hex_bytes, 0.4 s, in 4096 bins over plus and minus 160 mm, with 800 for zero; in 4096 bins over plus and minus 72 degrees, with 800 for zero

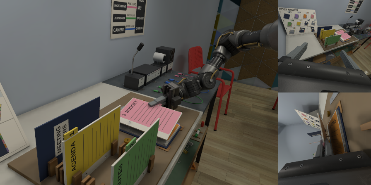R 81 344 713, -81 21 -55, 11 97 21, 4. L 100 111 40, -47 37 80, 87 7 49, 110. Base. Camera 419, 3 38 92, 100 -9 0

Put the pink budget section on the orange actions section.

7F487281D800800800FFF800800800800800800000800800800
